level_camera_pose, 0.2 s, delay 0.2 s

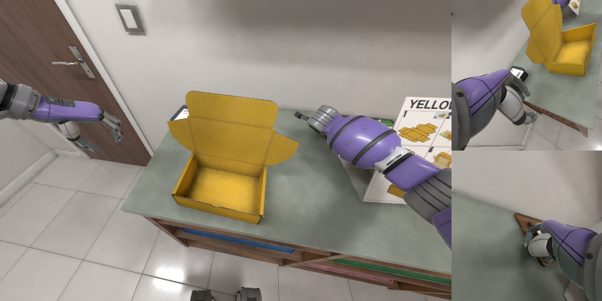R 403 458 468, 18 97 14, 77 -23 60, 0, tips 32 78 94, 28 111 120, 5 41 64, -10 37 58. L -320 293 273, 0 100 0, -76 0 -64, 39, tips 15 -20 124, 21 -74 125, 4 -74 125, -13 -75 122. Base. Head 0 50. Camera 1316, 0 77 64, 100 0 0
R601614367518597514577477560000t500500500i500500500m500500500r500500500 L420573318500600500424500436039t500500500i500500500m500500500r500500500 B500500500 E500500

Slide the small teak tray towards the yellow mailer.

R599615367517597515573477564000t501500500i501496502 L420573318500600500424500436040m500501500
